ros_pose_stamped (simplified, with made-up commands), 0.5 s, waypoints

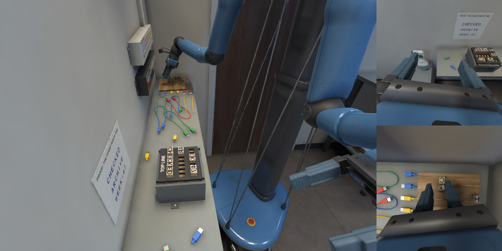R 267 -650 78, 49 -8 -87, -16 -99 0, 30. L 402 454 293, 84 -33 -42, -43 -89 -16, 94. Base. Camera 620 515 552, -32 -74 -59, -91 42 -3
right_pose: {position: {x: 0.2674, y: -0.6498, z: 0.0784}, orientation: {x: 0.963, y: -0.075, z: 0.258, w: 0.019}}
right_gripper: {position: 0.0302}
left_pose: {position: {x: 0.4016, y: 0.4543, z: 0.2929}, orientation: {x: 0.812, y: -0.228, z: 0.535, w: 0.053}}
left_gripper: {position: 0.0940}
base: {forward: 0.0000, left: 0.0000, turn_left: 0.000}

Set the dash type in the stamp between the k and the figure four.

right_pose: {position: {x: 0.2710, y: -0.6517, z: 0.0509}, orientation: {x: 0.963, y: -0.074, z: 0.258, w: 0.022}}
left_pose: {position: {x: 0.4019, y: 0.4549, z: 0.2924}, orientation: {x: 0.812, y: -0.228, z: 0.535, w: 0.053}}
base: {forward: 0.0000, left: -0.0001, turn_left: 0.000}
